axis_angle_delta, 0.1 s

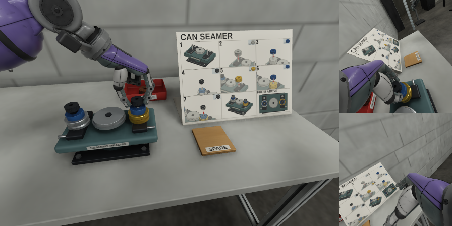R 495 -299 227, 33 77 -56, 91 -42 -4, 96, tips 15 -12 123, 21 106 124, 4 106 125, -13 107 122. L 504 204 137, -1 1 -100, -71 70 1, 31, tips 16 -24 125, 24 -69 126, 7 -70 126, -10 -43 56. Base. Camera 204 25 341, 78 23 -59, 28 -96 0

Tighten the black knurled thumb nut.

right position: 0.0 0.0 0.0
left position: 0.0 -0.1 0.0; rotation: 0.01 -0.02 1.00 28.0; gripper: 3.8; thumb: -0.1 0.3 0.0; index: 0.0 -0.4 0.0; middle: 0.0 -0.4 -0.1; ring: 0.0 0.1 0.5
base: 0.0 0.0 0.0
